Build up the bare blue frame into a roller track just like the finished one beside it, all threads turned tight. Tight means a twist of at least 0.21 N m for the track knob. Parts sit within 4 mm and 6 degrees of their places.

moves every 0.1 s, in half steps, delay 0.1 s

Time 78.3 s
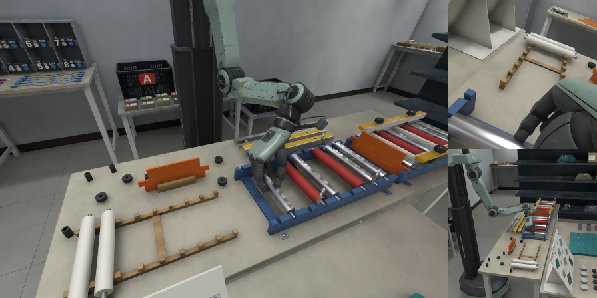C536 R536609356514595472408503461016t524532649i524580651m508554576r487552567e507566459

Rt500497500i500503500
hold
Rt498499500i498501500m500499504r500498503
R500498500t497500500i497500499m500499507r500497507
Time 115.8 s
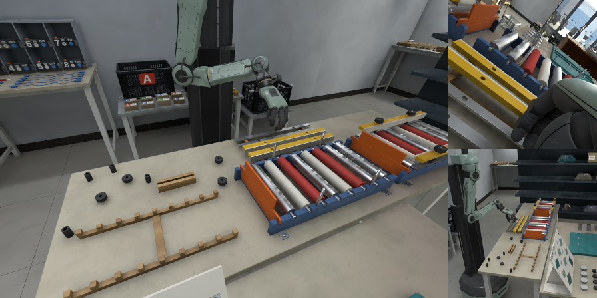C536 R557610446504599490539489409025t519534648i530578650m508579650r487548580e454568487

hold
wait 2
R502500500
hold
hold
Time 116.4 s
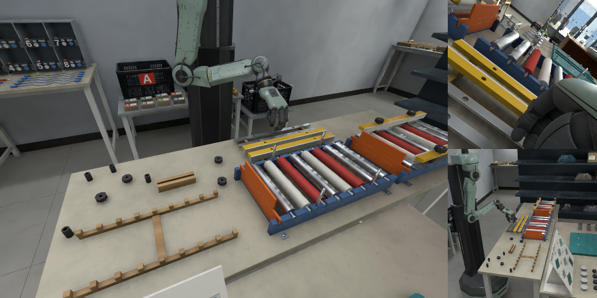C536 R557610445504599491539490409025t519534648i530578650m508579650r487548580e454568487

hold
R498510500500502502500
R498520500
R500524502
R500524500
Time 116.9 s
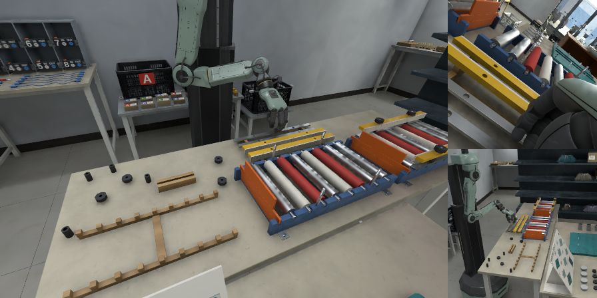C536 R557612445503600491539490408025t519534648i530578650m508579650r487548580e454568487

R500518500
R498514500
R500508500
hold
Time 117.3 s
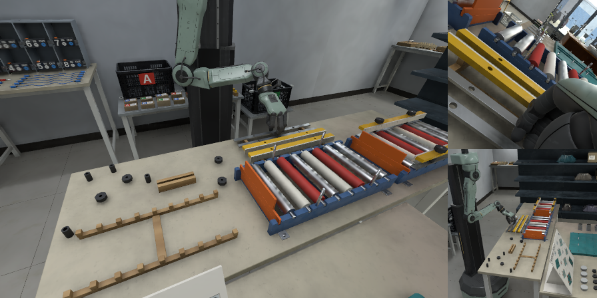C536 R557616446503599491539490408025t519534648i530578650m508578650r487548580e454568487

hold
R500502500500500500500t500503500i500497500m500497500
Rt500504500i500495500m500496500
Rt500504500m500496500
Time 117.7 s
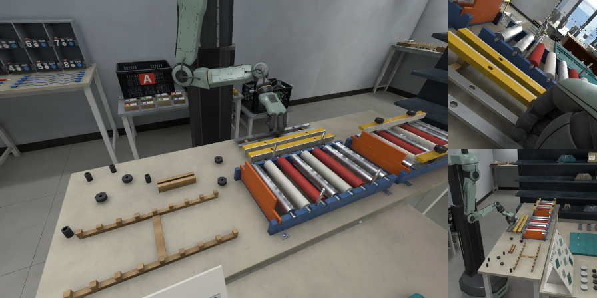C536 R557616446504599490539490408022t519535648i530577650m508576650r487548580e454568487

Rt500504500i500495500m500499500
Rt500504500i500495500m500501500
Rt500504500i500495500
Rt501504499i500497499m500497499
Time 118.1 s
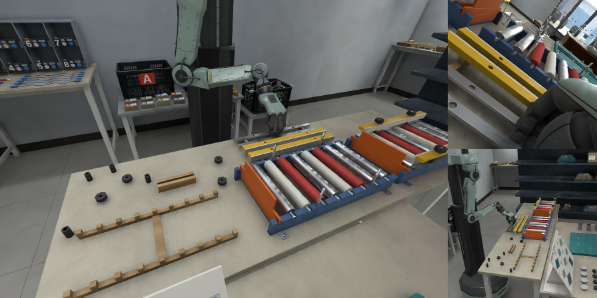C536 R557616446504599490539490408015t519539649i531572651m508575650r487548580e454568487

Rt502515495i499493497m500492497r500500497
Rt503524491i498488495m499488495r500500496
Rt503526490i498487495m499489495
R500496500i497486495m499488495r500500496
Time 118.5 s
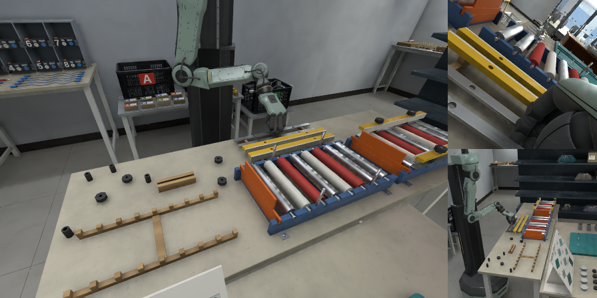C536 R557617446503599490539490408012t520541648i531571650m508572649r487548577e454568487

R500488500
R500482500r500500497
R500476500r500501497
R503466490
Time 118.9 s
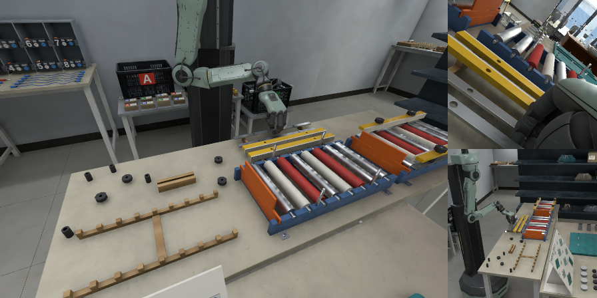C536 R557614446504599490539490408011t520541648i530572650m508572649r487548573e454568487

R509452471r500501497
R517444446
R527442423r500501497
R531446405500500500500
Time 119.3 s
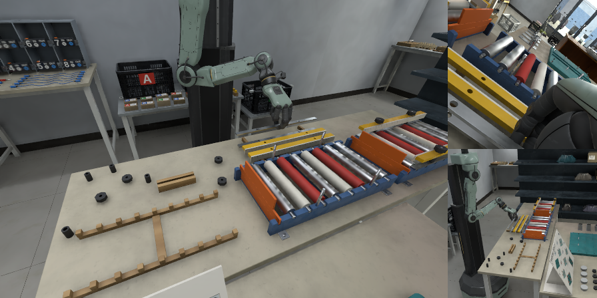C536 R559603437504600491539490408011t520541648i530572650m508572649r487550570e459569489

R534448392500500500500
R537452386500500500500r500501499
R539456384
R539462382500500500500
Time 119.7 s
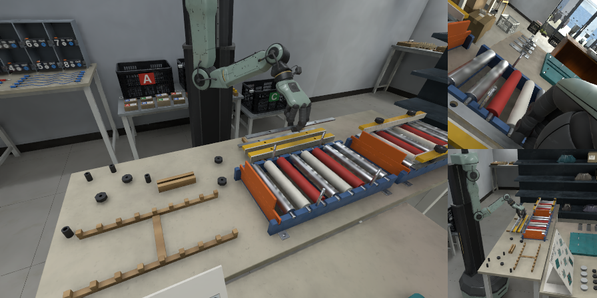C536 R567593413504600492539491408011t520541648i530572650m508572649r487551568e478571485

R538470380
R538478378
R540486377
R542492379500500500500
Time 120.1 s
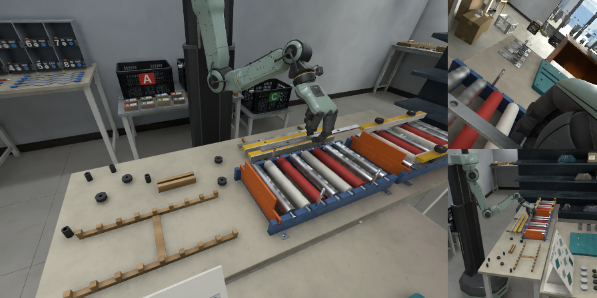C536 R576587387503600493539492408011t520541648i530572650m508572649r487551567e496569470

R542498377
R541502381
R540506392500500500500t502525491m500489496
R533510408
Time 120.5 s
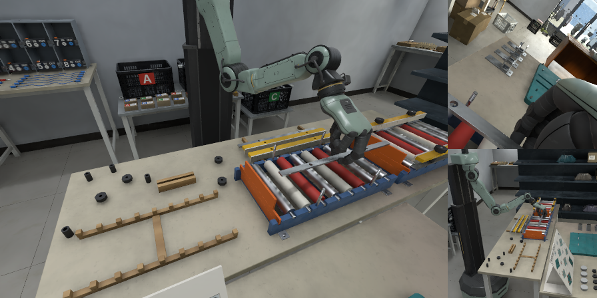C536 R584587360502600494540494408011t520541648i530572650m508572649r487551567e510561452

R524516437
R515518466
R507510487
hold
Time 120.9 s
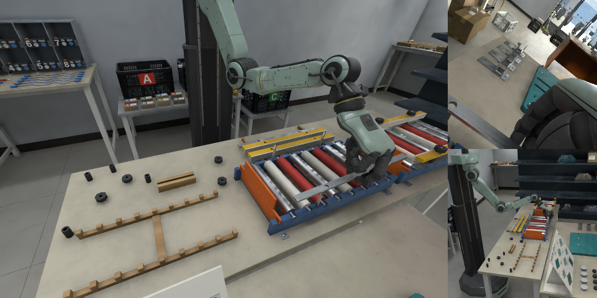C536 R589590348502600494540494408011t519541648i530571650m509572649r487551567e516554441

hold
hold
hold
R500502502496502500500
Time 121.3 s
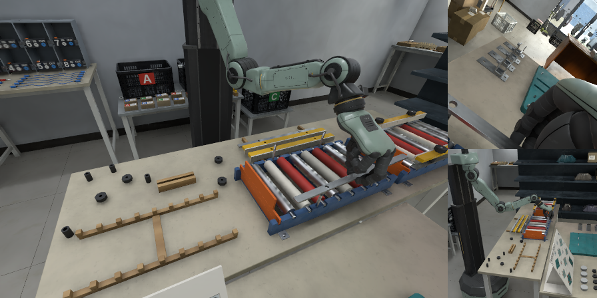C536 R589590348503600494540493408011t519541648i530571650m509572649r487551567e516554441

R498504504492502501500
R499504506492502501500
R498504504494504501500
R500508502496502500500
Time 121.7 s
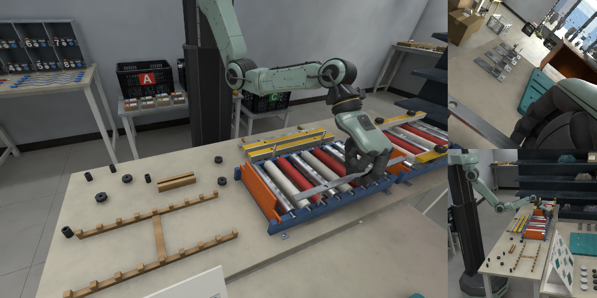C536 R589590348502599489538489408011t519541648i530571650m509572649r487551567e516555443

R500512502
R500512500
R500508500
hold
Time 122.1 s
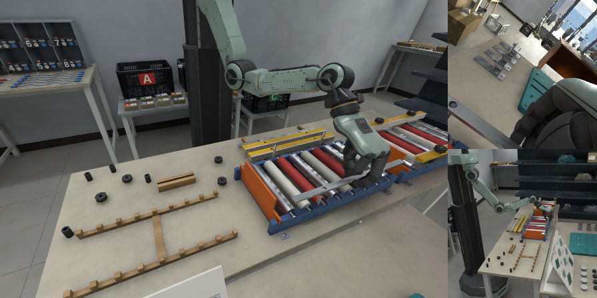C536 R589593348502599488538488408011t519541648i530571650m509572649r487551567e515556444

Rt502525490i499486495m499488494
R500500500
hold
R500504500
R500524500502500500500
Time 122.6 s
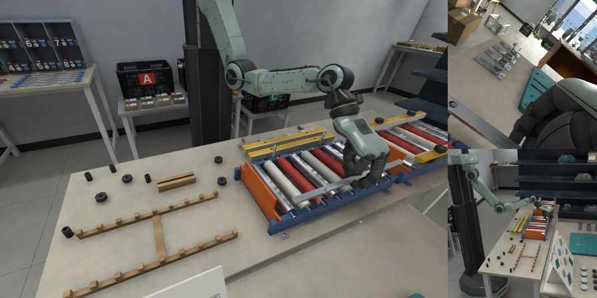C536 R589593348502599488538488408011t519541648i531571650m509572649r487551567e515556444

R500544498504502502500
R500542498
R500528498
R500520500
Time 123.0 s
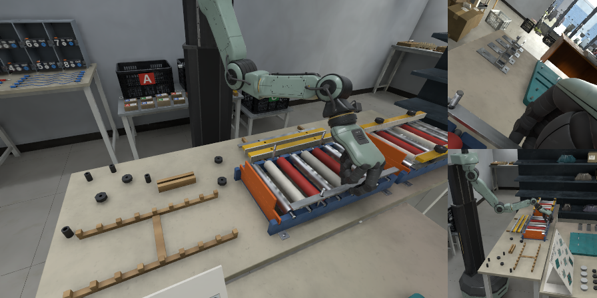C536 R589601348501599490537490407011t519541648i531571650m509572649r487551567e515556444

R500516500
R500516500
R500516500
R500516500
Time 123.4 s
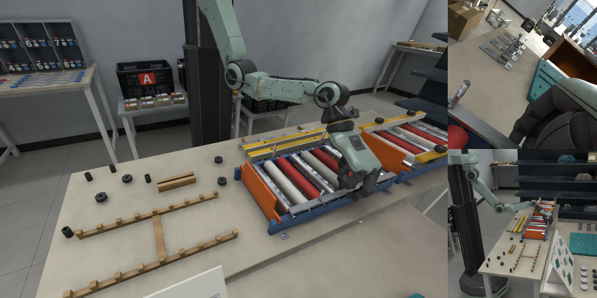C536 R589605348501599490537490408011t519541648i531571650m509571649r487551567e515556444

R500514500t503526490i497487495
R500508500
hold
hold
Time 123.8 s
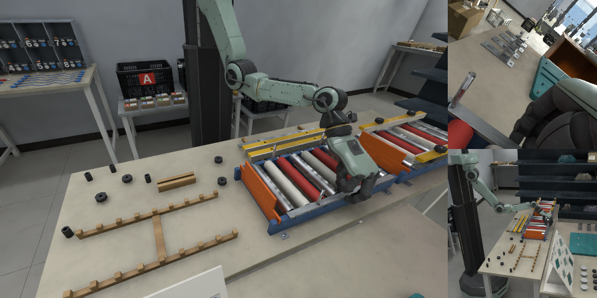C536 R589608348501599489537490408011t519541648i531571650m509571649r487551567e515556444

Rt503520493i498490496m499491496
Rt501507498i500497499m500497499
Rt500499500i500501500m500501500
hold
Ri500501500m500501500
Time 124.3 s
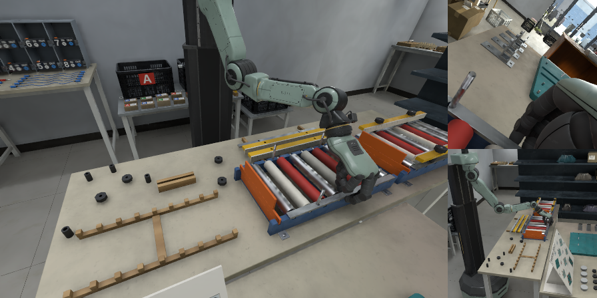C536 R589608348501599489537490408014t519539648i531572650m509573649r487551567e515556444

Rt500500499i500501500
Rt500498500i500503500m500503500
Rt500495500i500505500m500506500r500499503
Rm500505500r500497507
Rm500502500r500497508
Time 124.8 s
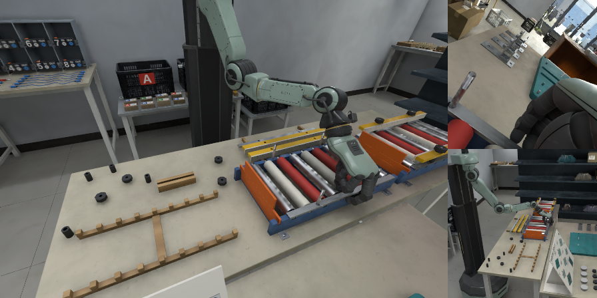C536 R589608348501599489537490408022t519536648i531576650m509577649r487551569e515556444

R500498500r500498507
R498484500r500500506
R498468504
R492462525498502502500
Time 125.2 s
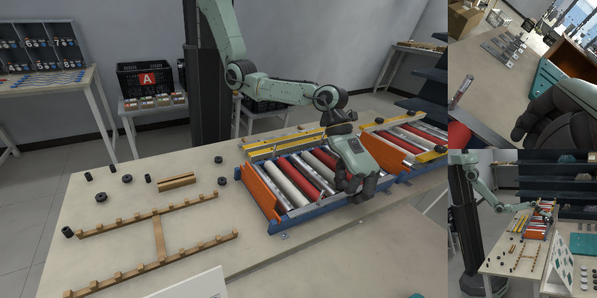C536 R588606348501599489537490408025t519534648i531578650m509578649r487548578e515556444

R485466552494506505500
R475476589493510507500
R467486618491514509500
R462494628489516511500
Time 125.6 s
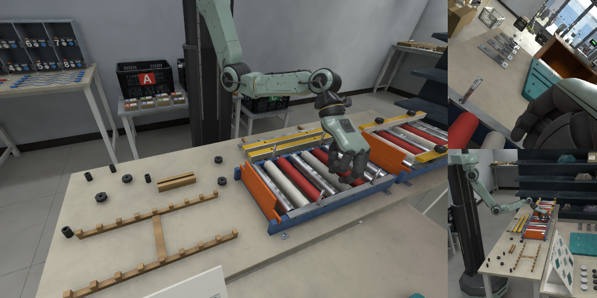C536 R584599362497599485532487406025t519534648i531578650m509578649r487548579e511561453

R460500629489516511500
R460506629491514511500
R462508628493514511500
R463510630493516511500
